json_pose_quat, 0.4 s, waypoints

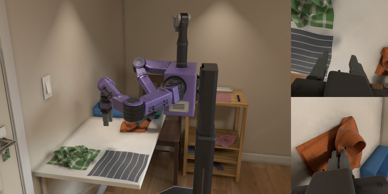R 327 -35 822, 68 0 -73, 73 0 68, 8. L 426 244 943, 0 0 -100, 0 -100 0, 51. Base. Camera -61 1535 1526, 20 -93 -31, -98 -21 0
{"right": {"position": [0.327, -0.035, 0.822], "rotation": [0.259, 0.659, 0.657, 0.259], "gripper": 0.008}, "left": {"position": [0.426, 0.244, 0.943], "rotation": [0.000, -1.000, 0.000, -0.001], "gripper": 0.051}, "base": [0.000, 0.000, 0.000]}

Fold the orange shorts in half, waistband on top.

{"right": {"position": [0.322, -0.036, 0.829], "rotation": [0.250, 0.662, 0.660, 0.252], "gripper": 0.048}, "left": {"position": [0.426, 0.243, 0.943], "rotation": [0.000, -1.000, 0.000, 0.002]}}
